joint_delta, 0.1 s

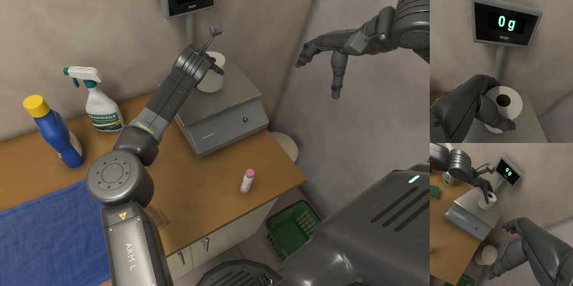R joints 129 70 -80 120 -86 98 -130, 381 -295 336, 0 0 -100, 100 0 0, 96, tips 15 -12 123, 21 106 124, 4 106 125, -13 107 122, -28 104 102. L joints 95 -4 -83 51 61 -45 90, 675 -185 203, 12 -70 -71, -98 -17 0, 81, tips 15 3 125, 21 -93 126, 4 -92 126, -13 -91 122, -27 -92 108. Torso joints 259. Camera 112 154 738, 46 -31 -83, -50 -86 5

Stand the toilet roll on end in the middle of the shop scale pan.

L493503496505488507507485t499488502i500505501m500505500r500505500l500500500
